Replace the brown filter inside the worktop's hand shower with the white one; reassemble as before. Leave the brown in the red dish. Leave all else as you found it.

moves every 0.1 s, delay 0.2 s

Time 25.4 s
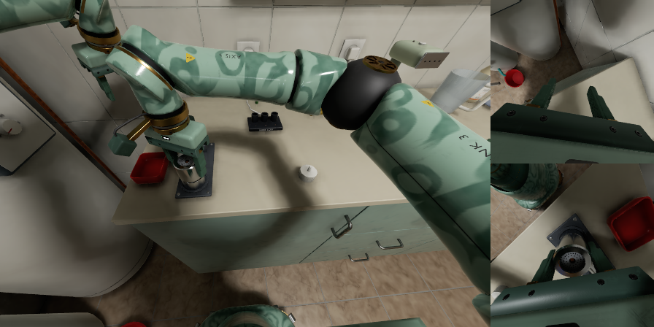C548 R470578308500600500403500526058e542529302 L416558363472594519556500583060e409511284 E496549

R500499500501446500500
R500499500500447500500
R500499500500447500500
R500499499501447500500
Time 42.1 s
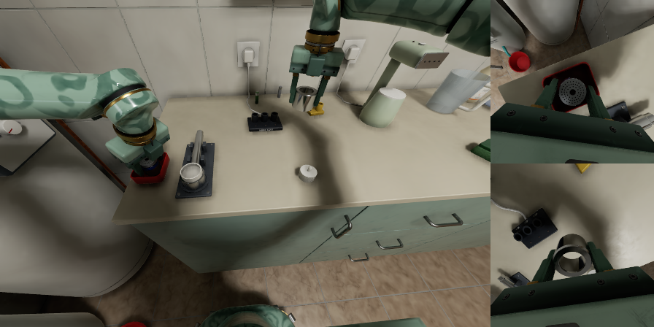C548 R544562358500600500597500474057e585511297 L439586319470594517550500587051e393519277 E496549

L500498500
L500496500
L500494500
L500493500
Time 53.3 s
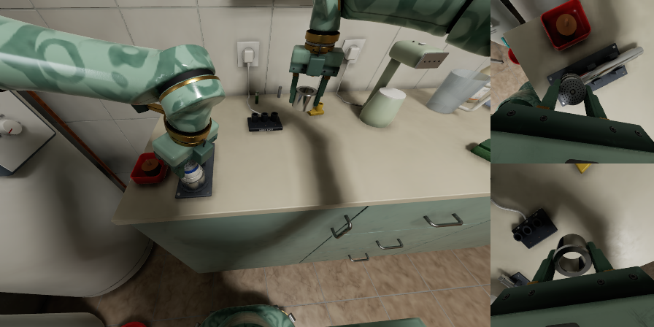C548 R544562358500600500597500474057e585511297 L470577309472594519556500583043e415511287 E496549

L500500499500500500517
hold
hold
hold
L500495500
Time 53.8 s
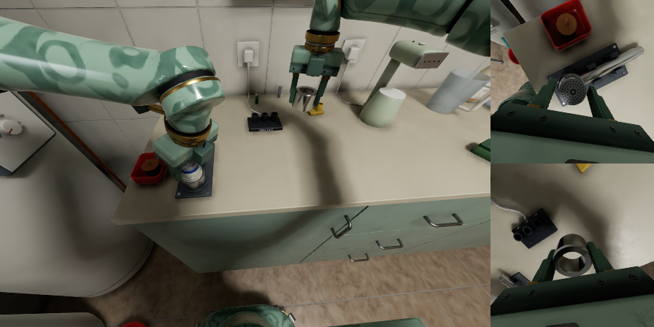C548 R544562358500600500597500474057e585511297 L470577309472594519556500583060e415512287 E496549

L500486500
R497499497 L499475501
R491499493500498500500 L496465503
R482499487500496500500 L486466512
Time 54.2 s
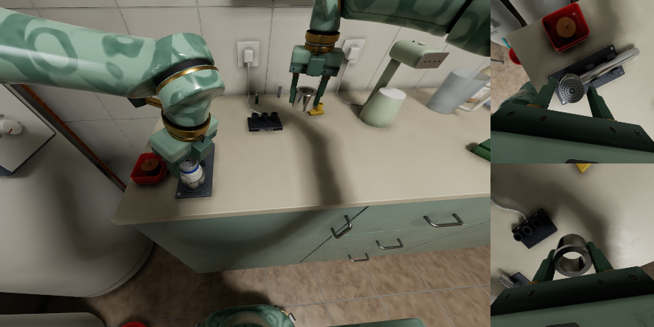C548 R544562357500600500597500474057e584511297 L469573309472594519556500583060e415510287 E496549

R472499481500494500500 L473479526
R465499477500493500500 L464491535
R459498473500493500500 L460495539
R458498471500493500500 L460497538
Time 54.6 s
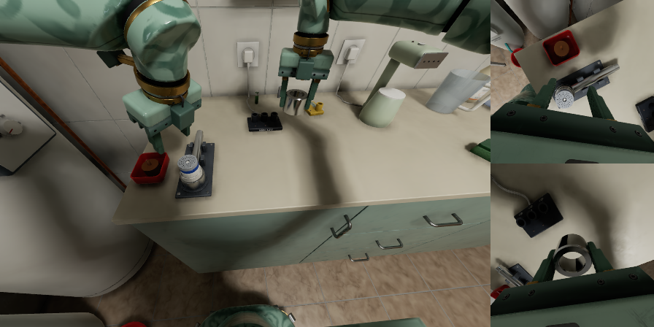C548 R535562351500600500598500481057e583510297 L461561318472594519556500583060e411503281 E496549

R458499471500493500500 L461497538501500501500
R458499471500493501500 L462497538
R458499471499493501500e479501504 L461497539
R458499472499493500500 L461497538e498509504
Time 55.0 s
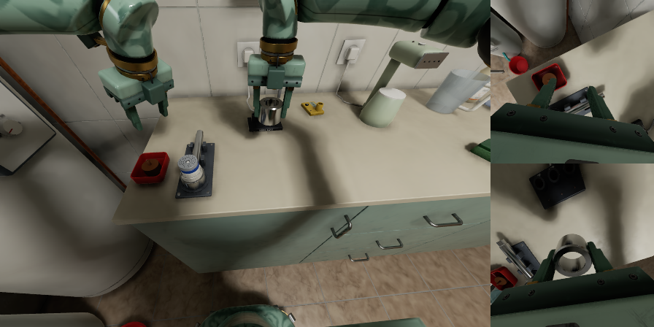C548 R516562339501600501600500492057e577508298 L444560335472594519556500583060e404505278 E496549

R457499471500493500500 L461498539
R458498471500493500500 L463498537
R458498471500493501500 L466497534
R458498471500493501500 L472497527
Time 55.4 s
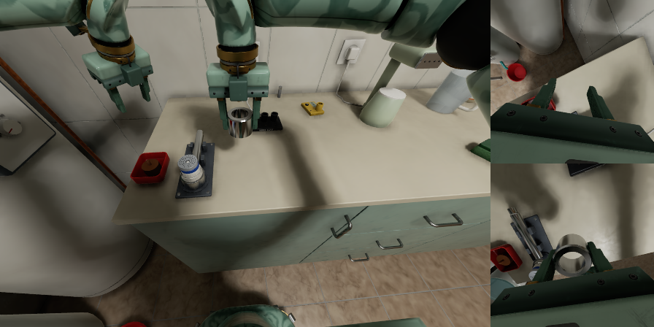C548 R497562326501600500600499503057e566508299 L427559352472594518556500583060e404508280 E496549

R459499472500493500500 L481499519
R461500474500493500500 L490499511
R467503477500493501500 L496500505
R477506484500494501500 L500499501
